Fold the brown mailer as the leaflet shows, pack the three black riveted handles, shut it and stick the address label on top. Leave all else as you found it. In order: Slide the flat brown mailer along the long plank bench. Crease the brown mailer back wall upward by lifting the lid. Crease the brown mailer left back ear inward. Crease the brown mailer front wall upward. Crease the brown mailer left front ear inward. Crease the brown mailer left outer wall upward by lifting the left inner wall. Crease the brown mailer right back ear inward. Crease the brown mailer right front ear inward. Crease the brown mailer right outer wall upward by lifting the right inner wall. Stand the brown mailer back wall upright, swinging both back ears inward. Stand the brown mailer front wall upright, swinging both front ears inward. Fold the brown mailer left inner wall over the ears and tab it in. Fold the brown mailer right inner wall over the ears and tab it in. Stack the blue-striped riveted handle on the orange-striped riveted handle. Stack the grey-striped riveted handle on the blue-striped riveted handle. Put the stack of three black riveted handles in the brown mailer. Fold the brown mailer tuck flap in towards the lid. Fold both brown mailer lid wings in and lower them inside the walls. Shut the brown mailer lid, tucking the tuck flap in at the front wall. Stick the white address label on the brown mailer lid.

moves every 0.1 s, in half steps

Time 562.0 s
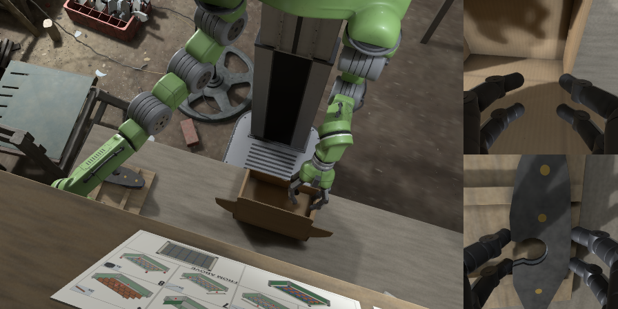C567 R387841334497599489469489405058t518464647i518538647m482538647r482462647e441774397 L550807342479590462594508467035t518526646i518475646m482475646r482526647e587797423

Rt500501500i500498500m500498500r500503500
Rt500506498i500488498m500488498r500513498
Rt500513496i500478495m500478495r500522495
Rt500517495i500473493m500473493r500527493
hold
Rt500516496
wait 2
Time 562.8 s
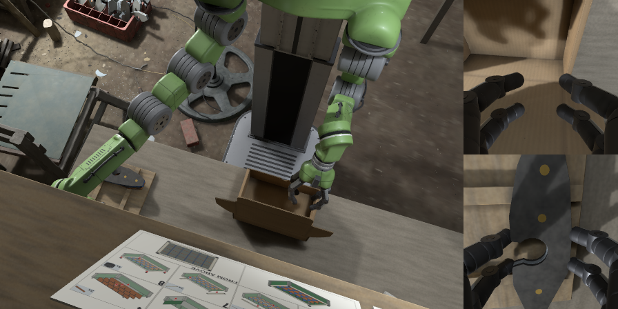C567 R387841334497599490469489405055t518466646i518537646m482537646r482463647e441774397 L550807342479590462594508467035t518526646i518475646m482475646r482526647e587797423

R502470502
R503444506
R509436521
R517450542e515520528
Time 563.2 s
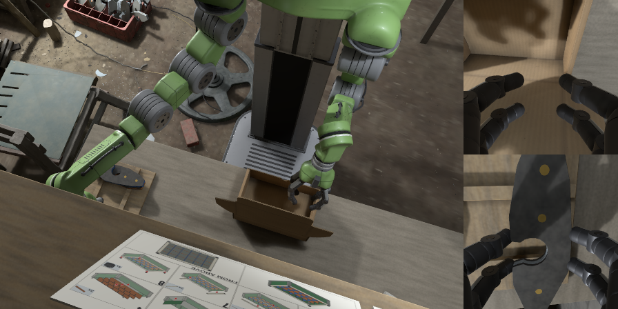C567 R387832336497599489469489405055t518466646i518537646m482536646r482463647e442773399 L550807342479590462594508467035t518526646i518475646m482475646r482526647e587797423

R524468565500498500500e523544543
R530486584
R533500594
R533500596502498498500
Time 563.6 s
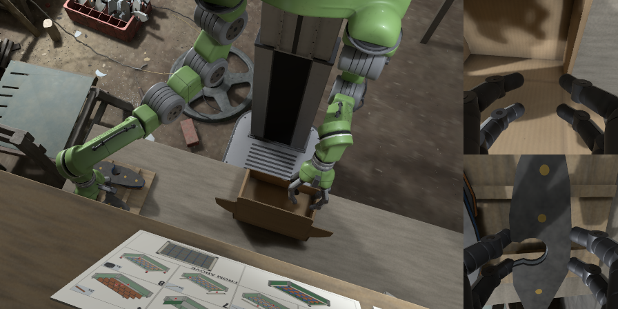C567 R393829353496599489470488405055t518466646i518537646m482536646r482463647e449784411 L550807343479590462594508467035t518526646i518475646m482475646r482526647e587797423

R531498594
R531500594
R530504588502498500500
R529510579
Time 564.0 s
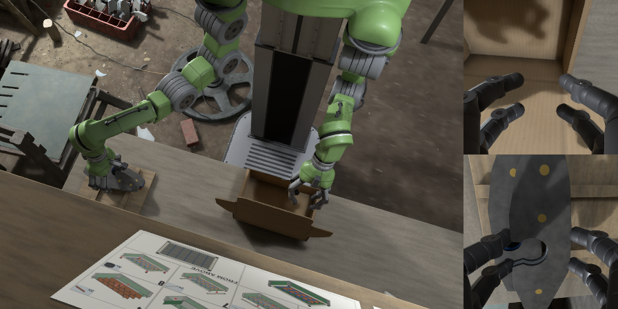C567 R399830371496599489472488405055t518465646i518537646m482536646r482463647e457790424 L550807342479590462594508467035t518526646i518475646m482475646r482526647e587796423

R518522550
R508528523
R503520506
R502508502
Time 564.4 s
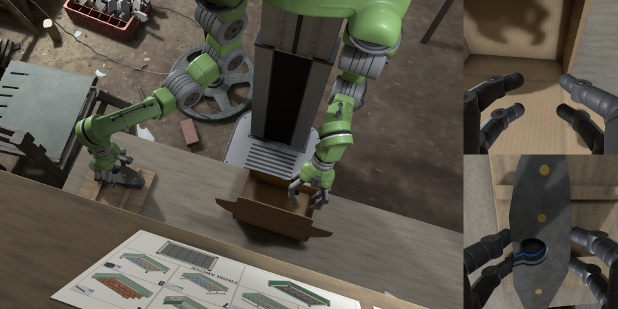C567 R401834376497599490472489405055t518465646i518537646m482536646r482463647e461794428 L550807342479590462594508467035t518526646i518475646m482475646r482526647e587797423

hold
hold
hold
hold
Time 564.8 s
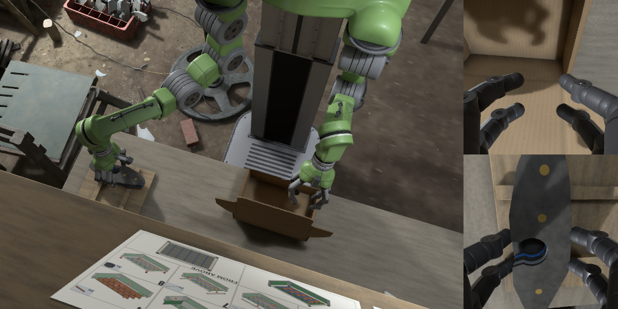C567 R401834376497599490472489405055t518465646i518537646m482536646r482463647e461794428 L550807342479590462594508467035t518526646i518475646m482475646r482526647e587797423

Rt500508499i500487498m500487498r500514498
Rt500501500i500499500m500499500r500501500
Rt500499500i500501500m500501500r500499500
R502498502t500499500i500502500m500502500r500499500
Rt500498500i500502500m500502500r500498500
Rt500498500i500502500m500502500r500498500
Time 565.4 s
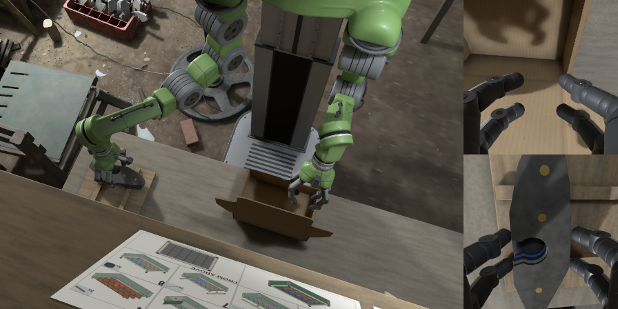C567 R401834376497599490472489405061t518463646i518540647m482539646r482460647e461794428 L550807342479590462594508467035t518526646i518475646m482475646r482526647e587797423

Rt500491500i500508500m500508500r500492500
Ri500506500m500507500r500494500
Ri500505500m500505500
hold
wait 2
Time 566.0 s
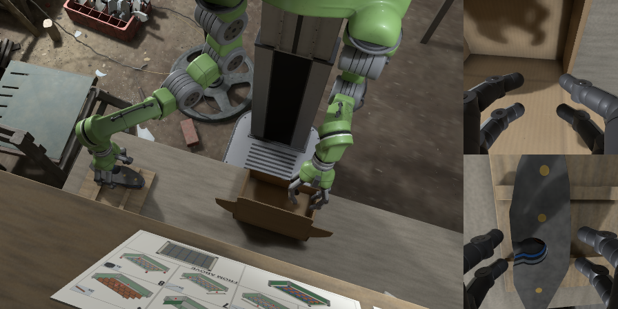C567 R401834376497599490472489405076t518454646i518546647m482546646r482455647e461794428 L550807342479590462594508467035t518526646i518475646m482475646r482526647e587797423

hold
hold
R512526496512502496500
R521550493521504493500e496508476
R517540495
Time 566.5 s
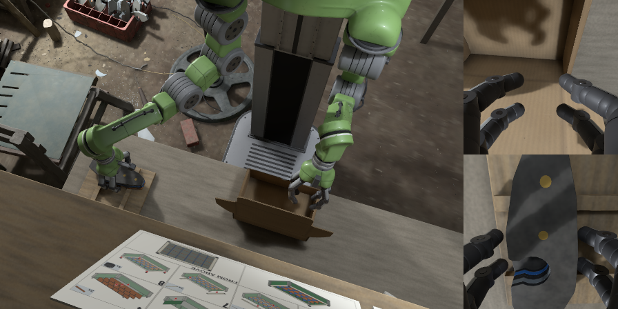C567 R404841375500600499470499405076t518454646i518546647m482546646r482455647e460795426 L550807342479590462594508467035t518526646i518475646m482475646r482526647e587797423

R506512499506500499500
hold
R503498504
hold
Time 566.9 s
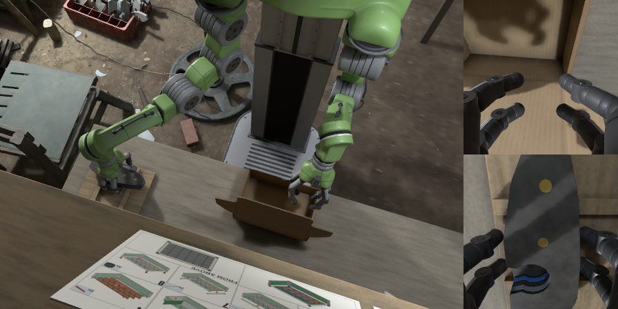C567 R404842375500600500470500405076t518454646i518546647m482546646r482455647e460795425 L550807343479590462594508467035t518526646i518475646m482475646r482526647e586797423

hold
hold
R500500500
hold
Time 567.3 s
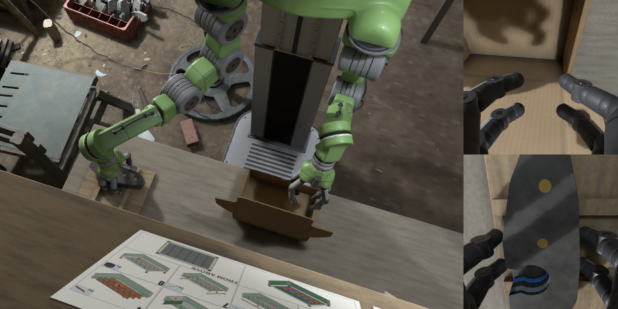C567 R404842375500600500470500405076t518454646i518546647m482546646r482455647e460795425 L550807342479590462594508467035t518526646i518475646m482475646r482526647e586797423

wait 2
Rt500506500i500494500m500494500r500505500
Rt500512500i500489500m500489500r500511500
Rt500512500i500488500m500488500r500512500
Rt500512500i500488500m500488500r500512500
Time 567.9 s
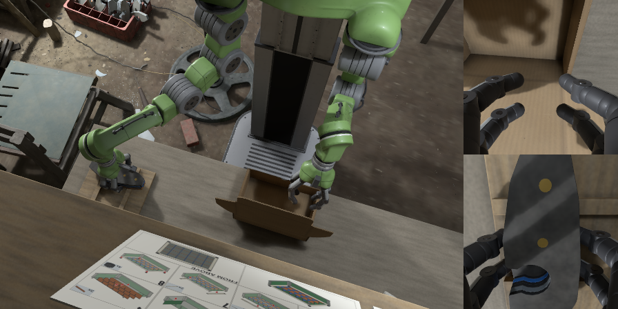C567 R404842375500600500470500405060t518463647i518539647m482537646r482462647e460795425 L550807342479590462594508467035t518526646i518475646m482475646r482526647e586797423

Rt500503499i500494499m500496499r500504499
Rt500511498i500482497m500485497r500515497
Rt500519495i500470492m500473493r500526493
Rt500522494i500467491m500471492r500530491
Ri500468491
hold
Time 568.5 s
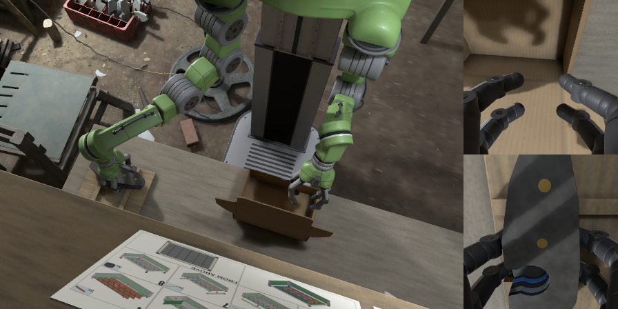C567 R404842375500600500470500405057t518464646i518537646m482535646r482465646e460795425 L550807342479590462594508467035t518526646i518475646m482475646r482526647e586797423

hold
hold
hold
hold
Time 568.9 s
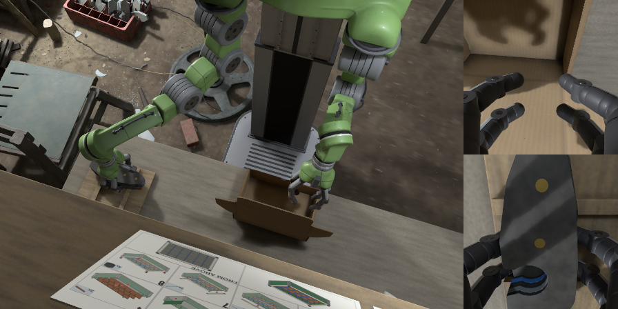C567 R403842375500600500470500405057t518464646i518537646m482535646r482465646e460795425 L550807342479590462594508467035t518526646i518475646m482475646r482526647e586797423

R502496502
hold
hold
R502478502
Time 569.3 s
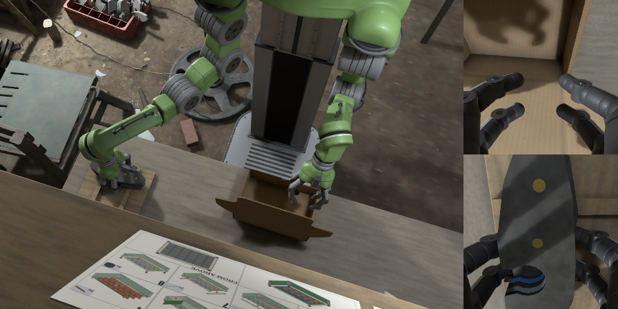C567 R404842375500600500470500405057t518464646i518537646m482535646r482465646e460795425 L550807342479590462594508467035t518526646i518475646m482475646r482526647e586797423

R502460502
R502444500
R502432500
R502424500
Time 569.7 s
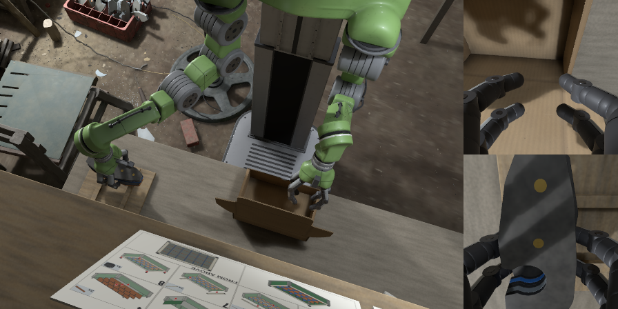C567 R403831375500600500470500405057t518464646i518537646m482535646r482465646e460790425 L550807342479590462594508467035t518526646i518475646m482475646r482526647e587797423

R502422502e495440497 Le500502498
R502424502
R502428502
R502454502
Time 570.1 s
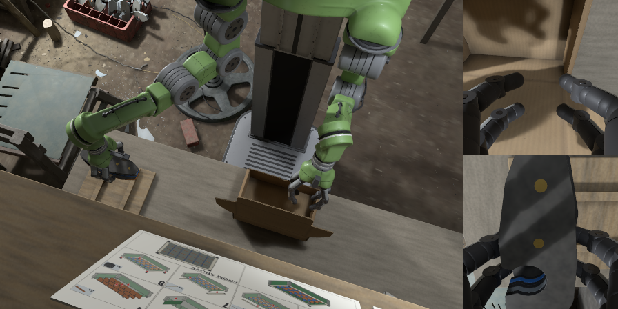C567 R404816375500600500470500405057t518464646i518537646m482535646r482465646e459778424 L550807342479590462594508467035t518526646i518475646m482475646r482526647e586797423

hold
R502494502
hold
hold
B493503500
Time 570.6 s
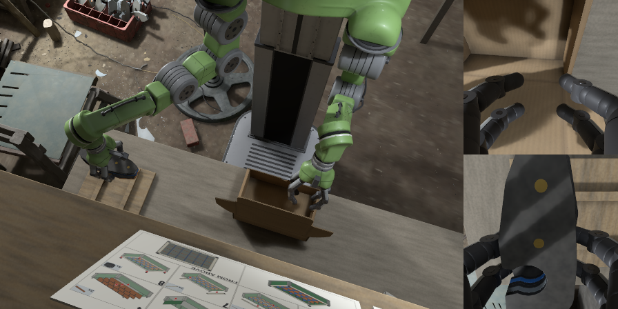C567 R403816375500600500470500405057t518464646i518537646m482535646r482465646e459777424 L550807342479590462594508467035t518526646i518475646m482475646r482526647e586797423

B482509500
B468516500
B457522500
B448526501
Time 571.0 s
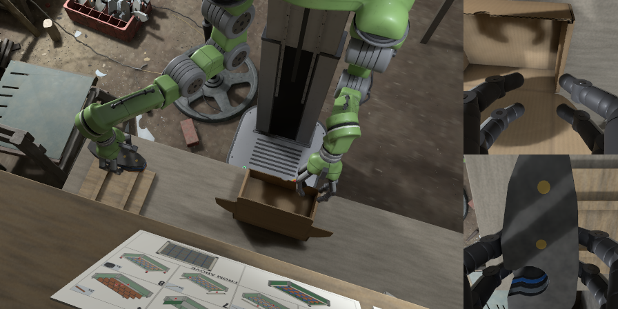C567 R412816383501600500470500405057t518464646i518537646m482535646r482465646e468777433 L558808351480591463594508467035t518526646i518475646m482475646r482526647e596797433

B445529501
B445529500
B449526500
B456522500
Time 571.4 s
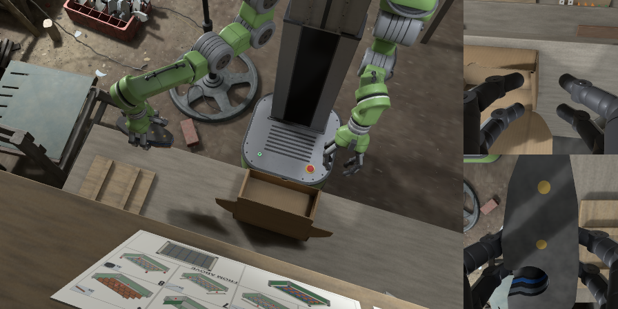C567 R432815402500600500470500405057t518464646i518537646m482535646r482465646e486777450 L578807370479590462594508468035t518526646i518475646m482475646r482526647e614797450

B466517501
B478511500
hold
hold
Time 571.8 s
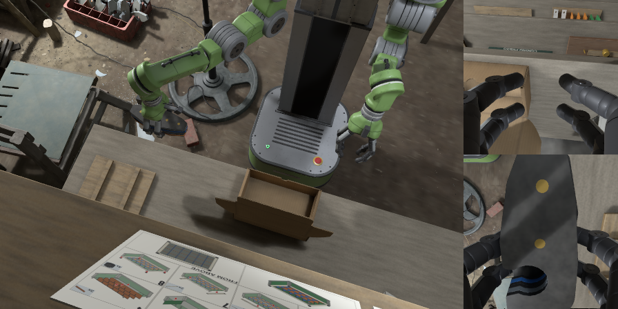C567 R441815411500600499470499404057t518464646i518537646m482535646r482465646e495777458 L587807378479590462594508468035t518526646i518475646m482475646r482526647e622797458

hold
hold
hold
hold
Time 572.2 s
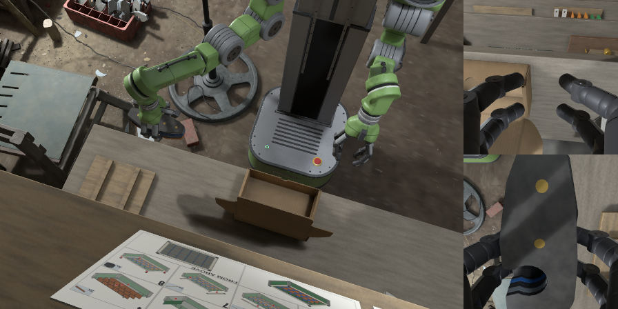C567 R438816409501600500470500404057t518464646i518537646m482535646r482465646e494777458 L585808376480590463594508468035t518526646i518475646m482475646r482526647e622797457

hold
hold
hold
hold
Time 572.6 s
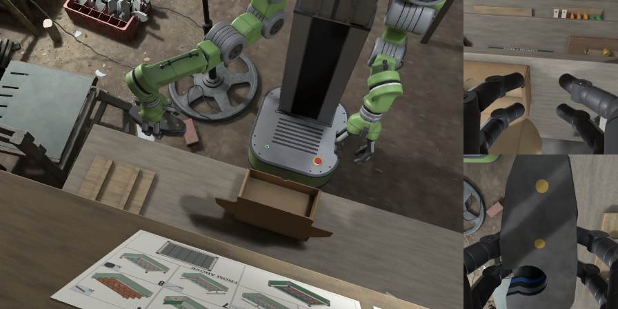C567 R439816410500600500470500404057t518464646i518537646m482535646r482465646e494777458 L586807377479590462594508468035t518526646i518475646m482475646r482526647e622797458

hold
R503488504 L503492504
R505474503e500480500 L505480503e500482500
R505460503e500466498 L505466503e500468498
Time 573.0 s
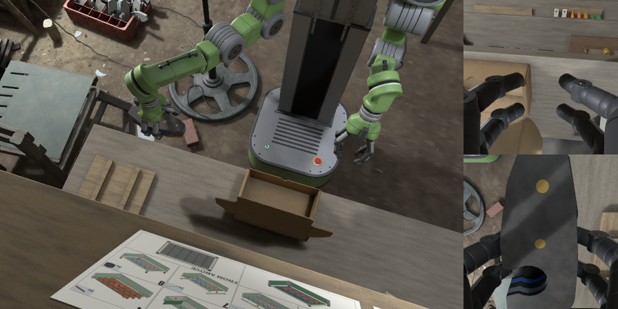C567 R439814409500600500470500405057t518464646i518537646m482535646r482465646e494775458 L585806377479590462594508468035t518526646i518475646m482475646r482526647e622796457

R502458502e500460498 L504462501e500462500
R502470502e500470498 L502472502e500472500
hold
hold
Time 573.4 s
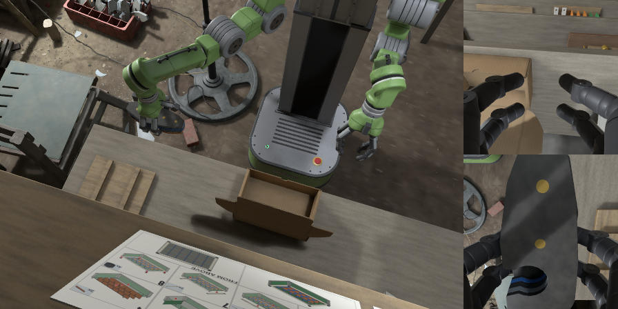C567 R439809410500600500470500404057t518464646i518537646m482535646r482465646e494770458 L585800377479590462594508468035t518526646i518475646m482475646r482526647e622790458

hold
hold
hold
R541496477 L500496486505490505500
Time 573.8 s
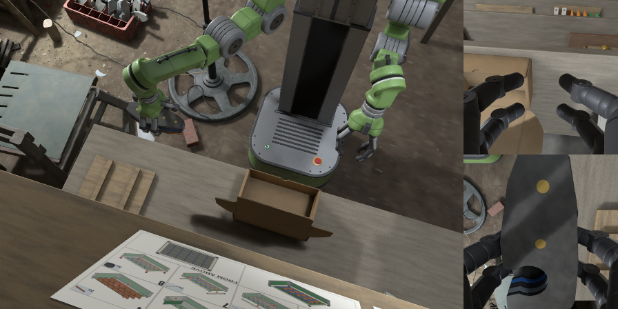C567 R440809409500600500470500405057t518464646i518537646m482535646r482465646e494770458 L585800377479590462594508468035t518526646i518475646m482475646r482526647e622790458

R579500451 L495496470512480510500e484490460
R599502436 L496494462514476514500e482492450
R597502436 L496494460514476514500e482494448
R595502437 L494494462512476514500e484492450
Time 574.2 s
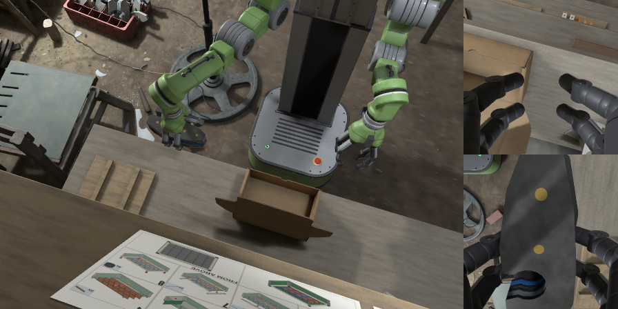C567 R459810396500600500470500405057t518464646i518537646m482535646r482465646e502770456 L583799369477592468597520486035t518526646i518475646m482475646r482526647e619788448

R596504439 L492494463512474512500e486494452
R594502441 L492494465512474512500
R594502441 L492492465512476514500
R594502441e528500469 L492492465512476514500e491486457
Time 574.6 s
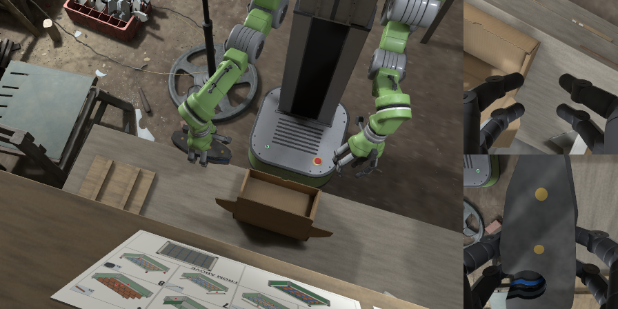C567 R478812383500600500470500405057t518464646i518537646m482535646r482465646e509769451 L581798361474593473596529506035t518526646i518475646m482475646r482526647e616785439

R596502439e527502465 L492494465514476514500e491488455
R596504439 L492494463514476512500
R594502439498502500500 L492492463512476512500
R594504441 L492494465512476512500
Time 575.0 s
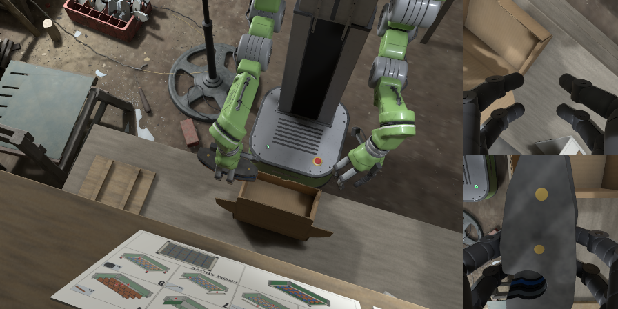C567 R498814369500600500469500405057t518464646i518537646m482535646r482465646e516769444 L579798353470593478590535526035t518526646i518475646m482475646r482526647e615781431

R594502441 L493494467512476514500
R592502443 L492492465512476514500
R590502443 L492492465512476512500
R585502448e531490453 L492494465512476512500
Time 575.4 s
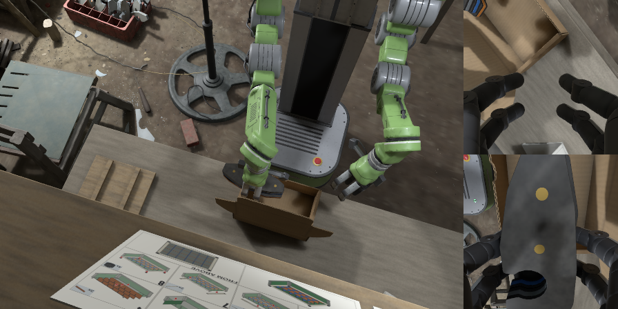C567 R517815357500600500469500405057t518464646i518537646m482535646r482465646e523766434 L577796345465592481580540545035t518526646i518475646m482475646r482526647e614777423

R582504453e532492457 L491494465512474514500
R575508460e530492461 L491494465512474514500
R566512467e527492467 L491492465512476512500
R544526481e519506477 L491494467512476512500e499488478
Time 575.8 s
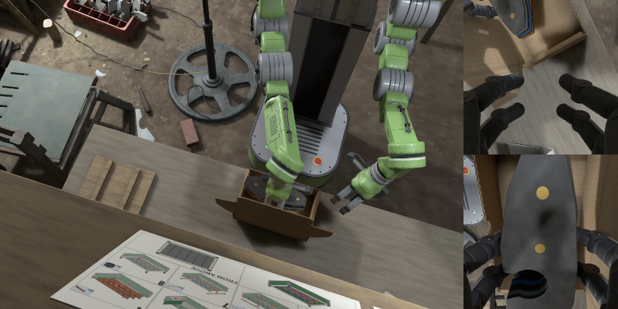C567 R532818348500600500469500405057t518464646i518537646m482535646r482465646e529764426 L575796337460590484567541562035t518526646i518475646m482475646r482526647e614774416

R521538491 L491492467512476512500
R506550499 L491494467512476512500
R500554502 L491492465512476514500
R499558504 L491494465512476514500
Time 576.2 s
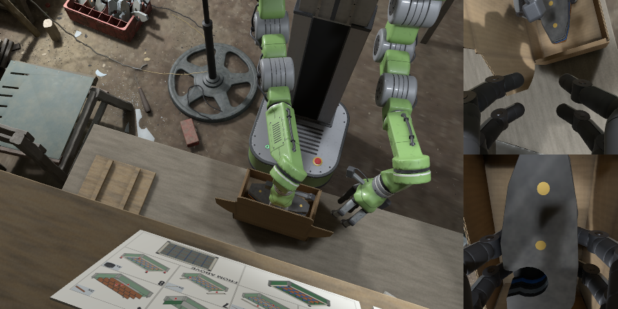C567 R534830347500600500469500405057t518464646i518537646m482535646r482465646e531769425 L573795329454587485550540577035t518526646i518475646m482475646r482526647e614770410

R499556504 L491492465512476512500
R499552504 L491494465512474512500
R498544502 L491494467512474512500
R498536502 L491494467512476512500
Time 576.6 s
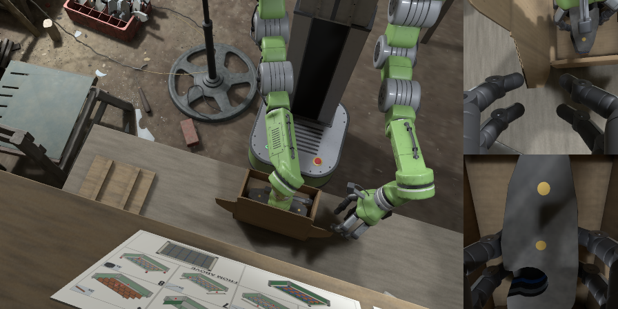C567 R534841347500600500470500405057t518464646i518537646m482535646r482465646e531774425 L571794321449585485532535588035t518526646i518475646m482475646r482526647e614767404

R499528504 L491492469512478512500
R499514504 L495494481507484509500
hold
hold
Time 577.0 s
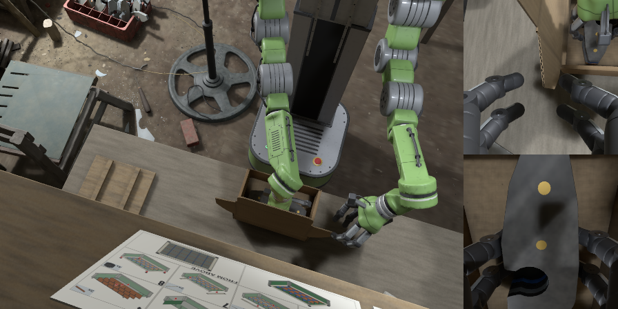C567 R533845347500600500470499405057t518464646i518537646m482535646r482465646e530776425 L570793317446583485522532592035t518526646i518475646m482475646r482526647e614764400

hold
hold
L497498505
R499496504 L497498505
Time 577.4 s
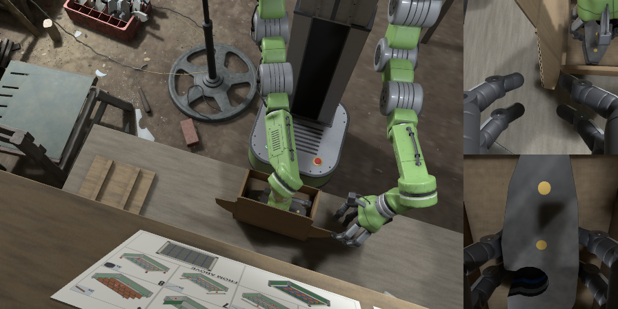C567 R533845347500600499469499405057t518464646i518537646m482535646r482465646e530776425 L570793317446583484523532592035t518526646i518475646m482475646r482526647e614765400

R499496506
L499496504
R499494504r500528493
hold
R498498502t500516497i500475494m500478495r500522495
